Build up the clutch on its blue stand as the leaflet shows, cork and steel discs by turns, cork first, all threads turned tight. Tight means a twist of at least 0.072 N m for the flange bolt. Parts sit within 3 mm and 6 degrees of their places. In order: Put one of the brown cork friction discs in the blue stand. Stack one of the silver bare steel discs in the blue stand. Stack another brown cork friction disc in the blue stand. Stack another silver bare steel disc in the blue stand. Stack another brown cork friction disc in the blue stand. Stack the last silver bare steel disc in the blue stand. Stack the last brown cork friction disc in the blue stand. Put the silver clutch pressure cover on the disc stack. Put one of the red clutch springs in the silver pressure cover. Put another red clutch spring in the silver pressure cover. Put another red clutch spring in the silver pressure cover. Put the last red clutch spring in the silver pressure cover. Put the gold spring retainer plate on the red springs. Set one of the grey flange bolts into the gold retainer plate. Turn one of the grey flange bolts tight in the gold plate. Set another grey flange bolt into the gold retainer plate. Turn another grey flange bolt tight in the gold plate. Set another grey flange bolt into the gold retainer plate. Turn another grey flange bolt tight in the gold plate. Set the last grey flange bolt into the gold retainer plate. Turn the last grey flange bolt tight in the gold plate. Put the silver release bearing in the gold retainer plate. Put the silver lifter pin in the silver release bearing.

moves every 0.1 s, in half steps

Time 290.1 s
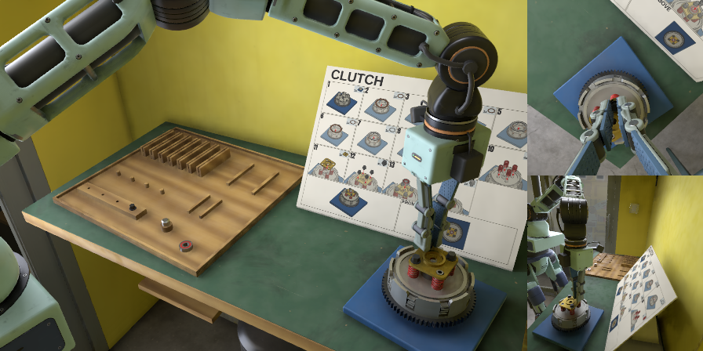C533 R558619392499600500594501533009e475524396

R501498498499608498500
R501498498498608499500e496520522
R501498498500608500500
R501498498500608500500
R501498498498606499500
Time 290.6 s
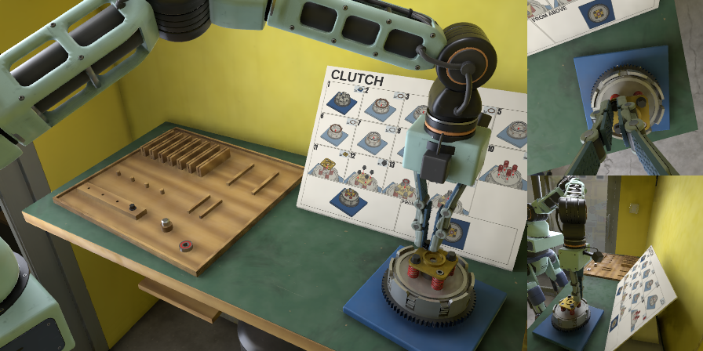C533 R559619392499600501577501436009e474528401

R499498498498582499500
R498498499498540499500
hold
hold
R499498498500498500509
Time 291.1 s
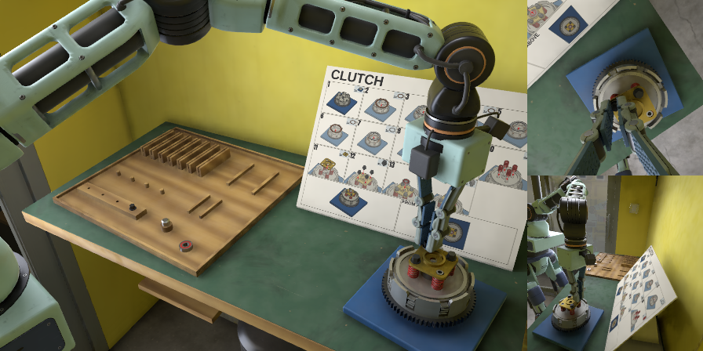C533 R559619392500600500557500418009e474529402

hold
hold
hold
R499502502500492500500e501506504
R499500502500456500500
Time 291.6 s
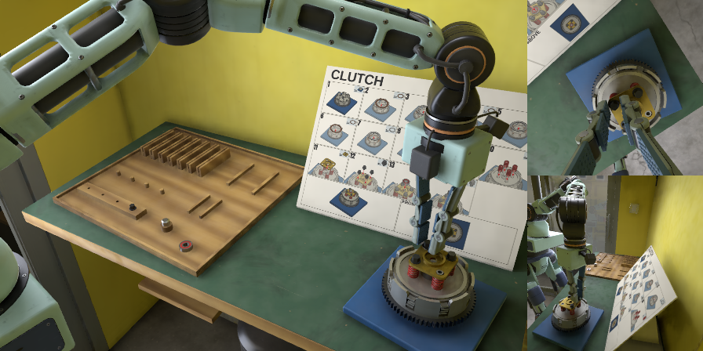C533 R558619392500600500563500422018e474530403

R499500502500416500500
R500500500500398500500
R502500501500394500500
R500500500499394502500e504490487
R500500500500392500500
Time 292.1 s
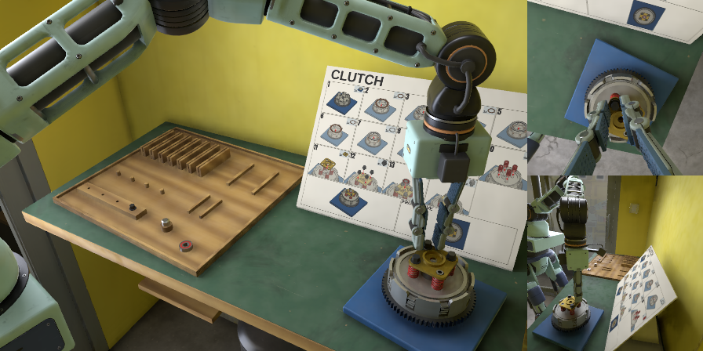C533 R558619392500600500600500507018e474526399

R500500500500396500500
R501500498500394500500
R502500501499396502500
R500500500499396502500
R500500500502394501500e503488482
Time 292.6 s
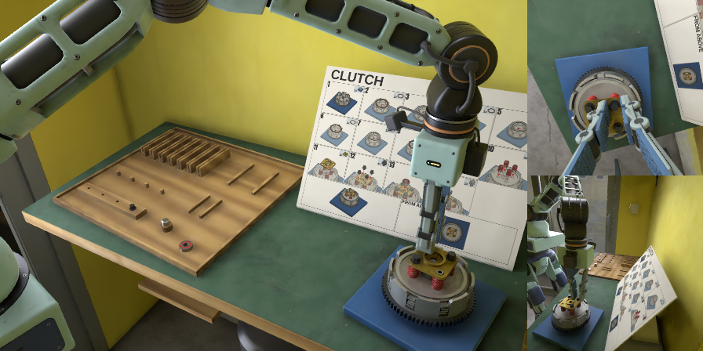C533 R559619392500600500548500588018e475521393

R500500500500394500500
R500500500500394500500
R500500500500394500500
R500500500499394502500
R500500500499394502500
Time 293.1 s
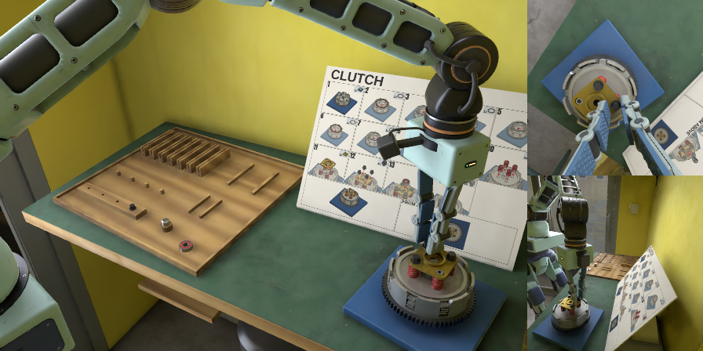C533 R558619392500600500451500587018e477518388

R500500500500394500500
R500500500500394500500e504490480
R500500500500392500500
R500500500499394502500
R500500500499396502500
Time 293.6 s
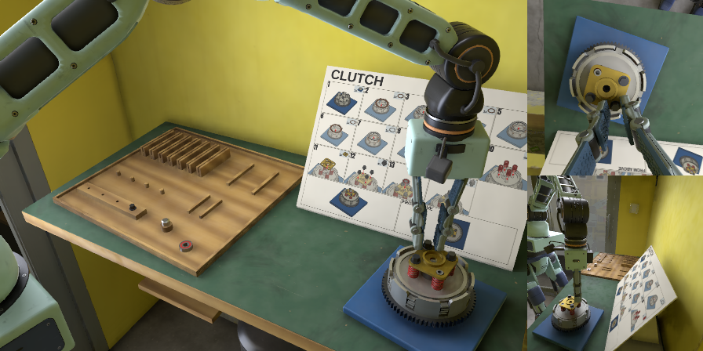C533 R558619392500600499400500505018e478515381

R500500500502394501500
R500500500502394501500e504494478
R500500500500394500500
R499502502500394500500
R500500500500400500500
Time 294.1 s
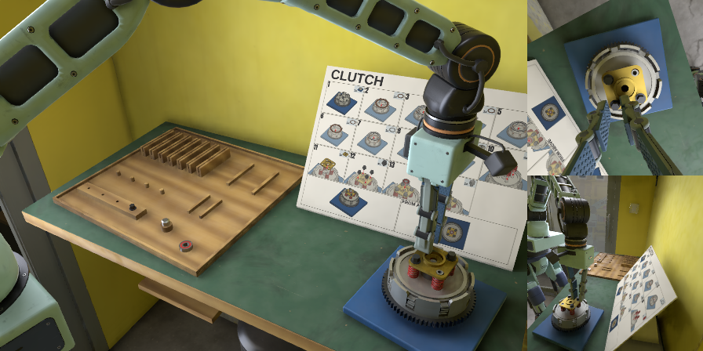C533 R558619392500600500442500418018e480514375

R501500498500440500500
R500500500500480500500
R500500500
hold
hold
hold
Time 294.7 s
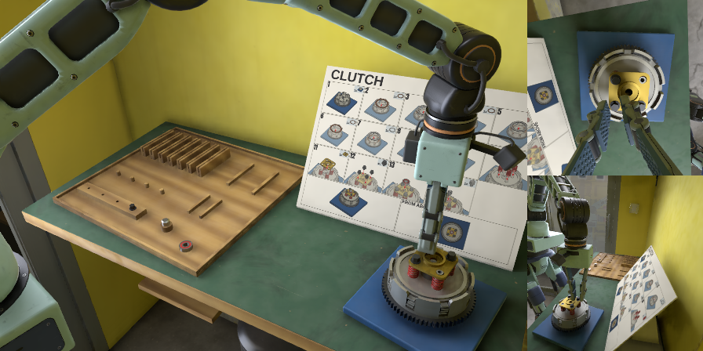C533 R558619392500600500457500410018e480514373

R500500500500500500488
hold
hold
hold
hold
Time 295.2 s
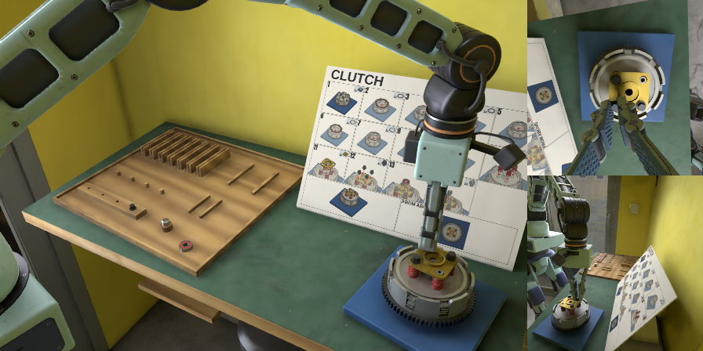C533 R559619392500600500457500410009e480514373

hold
R500500500500524500500
R500500500500568500500
R500500500500596500500
R500500500500604500500
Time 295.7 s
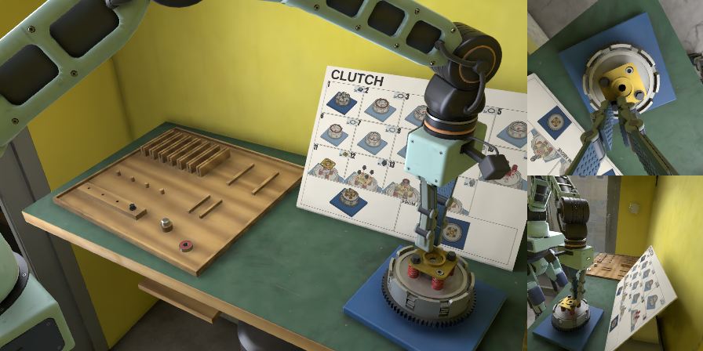C533 R559619392500600500423500436009e480514375

R500500500500606500500e491504531
R500500500500610500500
R500500500498608499500
R500500500498606499500
R500500500500606500500
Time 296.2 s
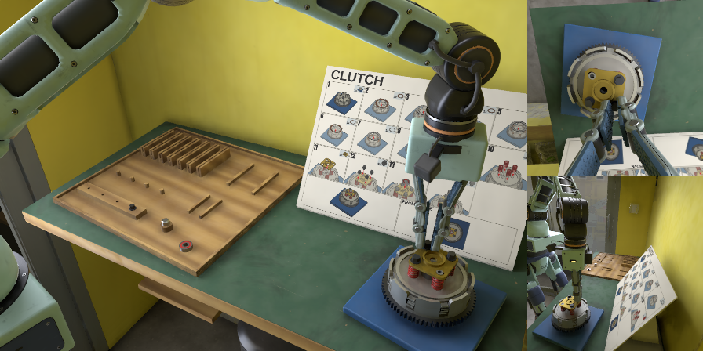C533 R558619392500600500409500541009e478516382

R500500500500608500500
R500500500498608499500
R502500501498606499500e492514529
R502500501500606500500
R502500501500608500500
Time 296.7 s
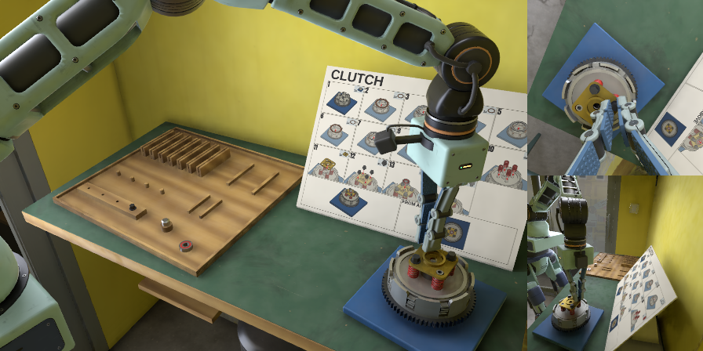C533 R558619392499600501487499599009e476519389

R502498501499608498500
R501498498499606498500
R501498498498608499500
R501498498500608500500e497518526
R501498498500606500500
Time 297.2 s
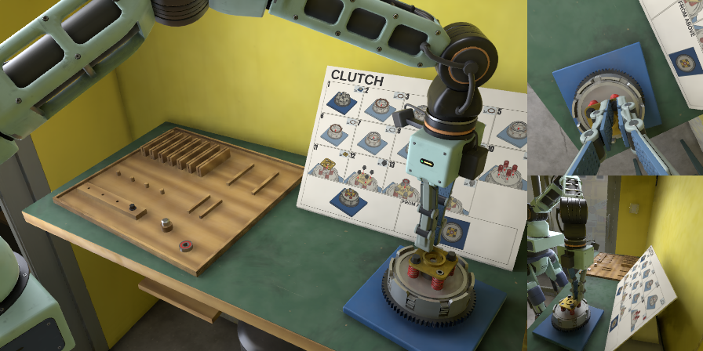C533 R558619392499600501578500563009e475522395

R501498498498606499500
R501498498498606499500
R501498498498608499500
R501498498498608499500
R501498498499606498500e494518521
